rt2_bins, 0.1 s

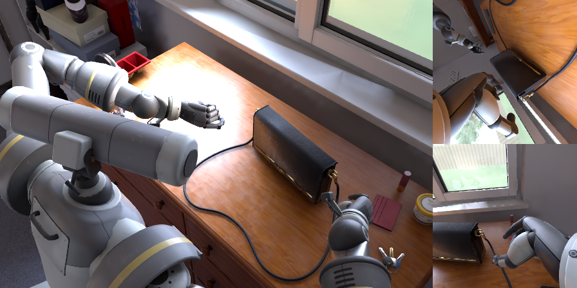R 660 -248 159, 27 66 -70, 94 -35 4, 25, tips 12 13 105, 13 66 105, 5 37 62, -8 34 56, -18 33 50. L 645 170 180, 94 6 -33, -2 99 12, 33, tips 13 -8 92, 13 -70 92, 5 -36 62, -8 -34 55, -18 -33 50. Camera 71 -494 994, 44 52 -73, 73 -68 -4

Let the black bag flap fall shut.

1 128 128 128 128 128 128 175 128 128 128 128 128 128 128 128 128 128 128 128 128 128 128 128 128 128 128 128 128 151 128 128 128 128 128 128 128 128 128 128 128 128 128 128 128
